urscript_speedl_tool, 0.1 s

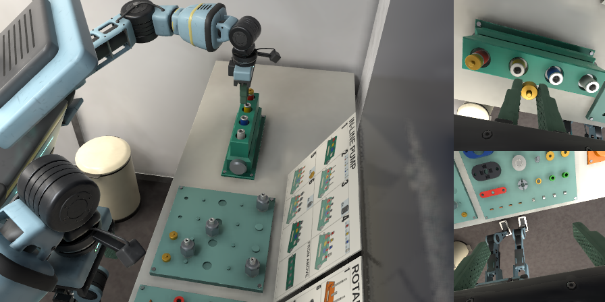R -197 604 347, 0 100 0, -17 0 -99, 110. L 44 813 1086, 1 100 -1, -16 -1 -99, 20. Base. Camera 982, -1 69 72, 100 1 0

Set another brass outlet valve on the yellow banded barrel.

speedl(in_tool([0.000, 0.000, 0.000, 0.00, 0.00, 0.00]), a=5) # right
rq_move(0) # right
speedl(in_tool([0.015, -0.053, -0.002, 0.00, 0.00, 0.00]), a=5) # left
rq_move(254) # left
set_base([0.000, 0.000, 0.00])
